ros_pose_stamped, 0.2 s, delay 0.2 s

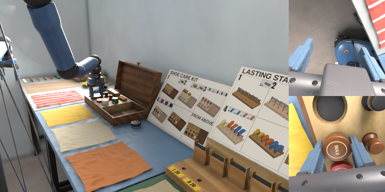R 566 -213 62, 0 0 -100, 70 -71 0, 52. L 518 339 167, 0 0 -100, 0 -100 0, 94. Base. Camera -808 -805 548, 93 20 -31, 21 -98 0
right_pose: {position: {x: 0.5659, y: -0.2134, z: 0.0621}, orientation: {x: 0.925, y: 0.380, z: -0.002, w: 0.001}}
right_gripper: {position: 0.0523}
left_pose: {position: {x: 0.5184, y: 0.3391, z: 0.1667}, orientation: {x: 1.000, y: 0.000, z: 0.000, w: 0.000}}
left_gripper: {position: 0.0940}
base: {forward: 0.0000, left: 0.0000, turn_left: 0.000}

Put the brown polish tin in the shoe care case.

right_pose: {position: {x: 0.5651, y: -0.2136, z: 0.0617}, orientation: {x: 0.925, y: 0.380, z: -0.002, w: 0.004}}
right_gripper: {position: 0.0672}
left_pose: {position: {x: 0.5186, y: 0.3391, z: 0.1666}, orientation: {x: 1.000, y: 0.000, z: 0.000, w: 0.000}}
base: {forward: -0.0002, left: 0.0000, turn_left: 0.000}
